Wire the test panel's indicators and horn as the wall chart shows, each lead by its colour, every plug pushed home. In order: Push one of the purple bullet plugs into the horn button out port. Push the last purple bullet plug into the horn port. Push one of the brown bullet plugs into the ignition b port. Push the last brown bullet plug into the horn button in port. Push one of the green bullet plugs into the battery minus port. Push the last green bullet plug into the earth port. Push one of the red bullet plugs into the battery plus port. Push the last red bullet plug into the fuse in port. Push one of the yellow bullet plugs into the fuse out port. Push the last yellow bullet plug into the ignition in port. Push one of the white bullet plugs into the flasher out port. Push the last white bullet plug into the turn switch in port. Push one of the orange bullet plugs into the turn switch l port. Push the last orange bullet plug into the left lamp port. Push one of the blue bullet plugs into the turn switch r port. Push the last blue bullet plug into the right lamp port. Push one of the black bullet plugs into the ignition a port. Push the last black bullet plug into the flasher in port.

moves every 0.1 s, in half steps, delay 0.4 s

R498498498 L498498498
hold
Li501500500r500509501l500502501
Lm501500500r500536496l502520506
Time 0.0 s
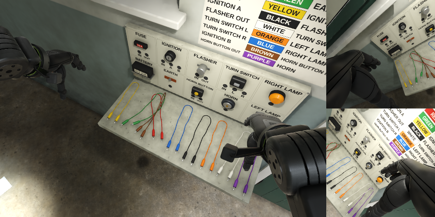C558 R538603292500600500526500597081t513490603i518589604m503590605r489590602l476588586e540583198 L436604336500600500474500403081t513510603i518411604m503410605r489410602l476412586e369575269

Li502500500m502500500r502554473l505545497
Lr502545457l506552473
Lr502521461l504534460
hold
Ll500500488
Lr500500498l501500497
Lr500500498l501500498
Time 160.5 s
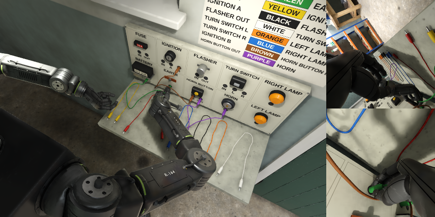C558 R499698402531501595470595509000t513533603i521549606m506540602r491536547l482535543e517653294 L443677372582539542468470590021t513477604i519444605m505444605r492466555l482467550e330629380

R489496467500500500500t500496501i499502500m500505501r500500504l500500501 L507512493496496502500
R481494447498502504500m500500501r500500503l500500501 L517526488492490503500
R476488430492508519500i500499500m500498500l500500501 L525536488483480508500
R475482422485514537500l500500501 L527538486473470511500
R478478430479520554500 L525534488465462513500
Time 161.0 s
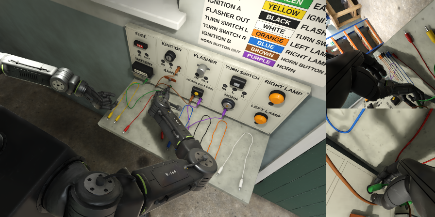C558 R498697401531501595470595509021t512524604i520556605m505557605r491534553l481534547e517654293 L443677373582539542468471590021t513477604i519444605m505444605r492466555l482467550e330629380

R483476443476524564500l501500501 L521528490461458516500
R486476457474524567500l501499502 L519524492461456516500
R489476465474526569500l501500501 L518520494461456516500
R491478467472526569500r500500499l500500501 L518520494461458516500
R491476467472526569500 L516518495461458516500
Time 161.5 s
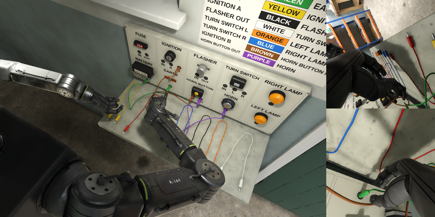C558 R494695388536513592455589505022t513522605i520556605m505557605r491534556l481534548e522652284 L447684371572550547456481588021t513477604i519444605m505444605r492466555l482467550e335639379

R493474465472526569500l500499500 L516518495461458516500
R493472465472526571500 L514518495461458516500
R495474464472526571500 L514518495461458516500
R495472466472524571500 L514516497463458515500
R497472466472524571500 L514516497463458515500
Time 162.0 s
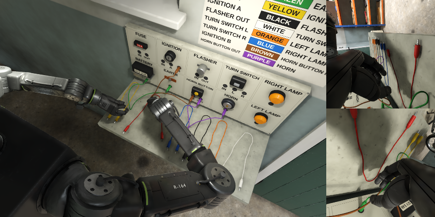C558 R492692379537548579419558503022t513522605i520556605m505557605r491534556l482533550e526647280 L450690370550572549432498573021t513477604i519444605m505444605r492466555l482467550e341650375

R497472466472526569500 L512514499461458516500
R497470466472526569500 L510514499461458516500
R499470466474526569500 L510516499461458516500
R499470464474526569500 L510516499461458516500
R498468460474526569500 L508516499463458515500
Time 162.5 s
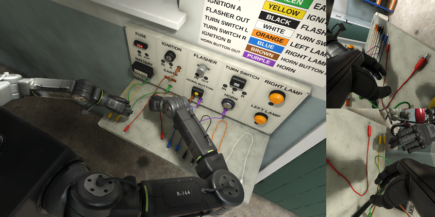C558 R490688371518577561402513512022t513522605i520556605m505557605r492534555l482532550e529643274 L453694369527589537412506548021t513477604i519444605m505444605r492466555l482467550e348658373

R498464456476524562500 L508516499465462513500
R498460452479520554500 L506518499469466513500
R496460452486514539500 L506520499479476508500
R494466458490508525500 L504522500486484505500
R493478472
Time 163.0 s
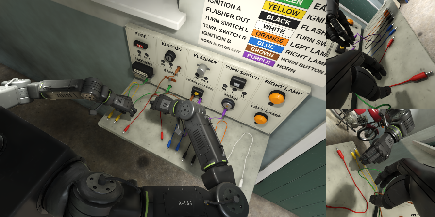C558 R489682363486589544411470533022t513522605i520556605m505557605r492534555l482532550e530644266 L454698369507599515402505517021t513477604i519444605m505444605r492466555l482467550e355662371

R495488486 L498508500
hold
hold
hold
hold
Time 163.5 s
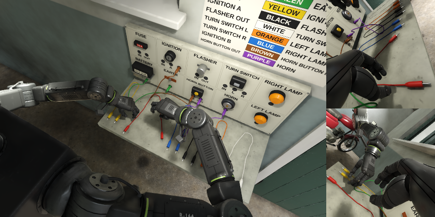C558 R488675355466587537425452545022t513522605i520556605m505557605r492534555l482532550e530641257 L456702368500600500400500500021t513477604i519444605m505444605r492466555l482467550e358665369

hold
hold
L496498500
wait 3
B500499500
B500492500
